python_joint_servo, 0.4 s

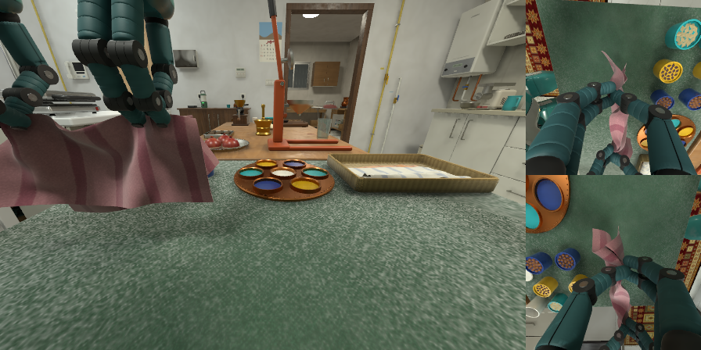R joints 124 24 -71 93 100 -94 -84, 394 112 173, 1 0 -100, -100 0 -1, 0, tips 0 14 137, 12 21 145, -12 23 145. L joints 146 92 -111 132 -69 78 62, 373 248 171, -1 -1 -100, 100 -1 -1, 0, tips 0 5 141, 12 -5 143, -12 -4 146. Torso joints 397. Base. Head 0 22. Camera 190 1 180, 93 0 -38, 0 -100 0
right.servo_j([2.169, 0.417, -1.234, 1.619, 1.738, -1.644, -1.460])
right.gripper.move(0.000)
right.move_thumb(0.000, 0.014, 0.137)
right.move_index(0.012, 0.021, 0.145)
right.move_middle(-0.012, 0.023, 0.145)
left.servo_j([2.549, 1.613, -1.938, 2.312, -1.212, 1.357, 1.082])
left.gripper.move(0.000)
left.move_thumb(0.000, 0.005, 0.141)
left.move_index(0.012, -0.005, 0.143)
left.move_middle(-0.012, -0.004, 0.146)
torso.move(0.397)
base.move(0.000, 0.000, 0.000)
head.move(-0.001, 0.385)

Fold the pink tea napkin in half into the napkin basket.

right.servo_j([2.168, 0.419, -1.233, 1.621, 1.738, -1.643, -1.460])
right.move_thumb(0.000, 0.026, 0.126)
right.move_index(0.012, 0.000, 0.137)
right.move_middle(-0.012, 0.003, 0.138)
left.servo_j([2.549, 1.610, -1.938, 2.312, -1.211, 1.358, 1.084])
left.move_thumb(0.000, -0.018, 0.127)
left.move_index(0.012, 0.012, 0.134)
left.move_middle(-0.012, 0.021, 0.131)
base.move(0.000, -0.058, 0.000)
head.move(0.000, 0.383)
